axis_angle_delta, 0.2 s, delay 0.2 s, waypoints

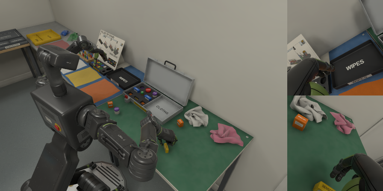R 300 -438 61, 0 0 -100, 73 -68 0, 35, tips 15 22 124, 23 71 125, 7 72 125, -10 41 66, -22 39 60. L 513 300 247, 0 0 -100, -100 0 0, 96, tips 15 12 123, 21 -106 124, 4 -106 125, -13 -107 122, -28 -104 102. Base. Camera -298 -767 937, 61 49 -62, 61 -79 -2

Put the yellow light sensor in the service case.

right position: 0.1 -0.1 -2.6; gripper: 3.5; thumb: 0.0 0.0 0.0; index: 0.0 0.0 0.0; middle: 0.0 0.0 0.0; ring: 0.0 0.0 0.0; little: 0.1 0.1 -0.1
left position: 0.1 0.0 0.0
base: 0.1 0.1 0.0
